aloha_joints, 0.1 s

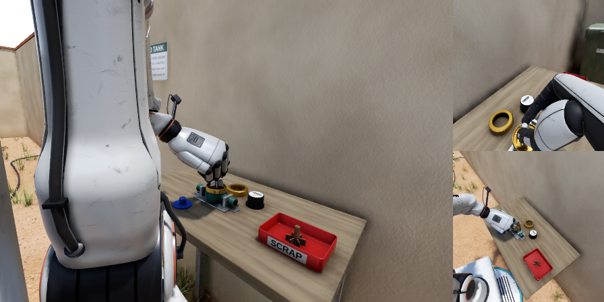R joints -66 -12 136 -80 81 146, 411 261 881, 55 28 -79, 46 -89 0, 0, tips 22 49 176, 23 77 178, 9 64 90, -14 60 80, -31 60 72. Torso joints 328. Camera 6 -232 1099, 65 73 -22, 76 -65 6
[-1.146, -0.207, 2.370, -1.390, 1.421, 2.550, 0.00, 0.022, 0.049, 0.176, 0.023, 0.077, 0.178, 0.009, 0.064, 0.090, -0.014, 0.060, 0.080, -0.031, 0.060, 0.072, 0.328]

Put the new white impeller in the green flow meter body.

[-1.147, -0.194, 2.370, -1.390, 1.421, 2.558, 0.00, 0.023, 0.060, 0.173, 0.025, 0.066, 0.174, 0.009, 0.064, 0.089, -0.014, 0.060, 0.080, -0.031, 0.060, 0.072, 0.328]
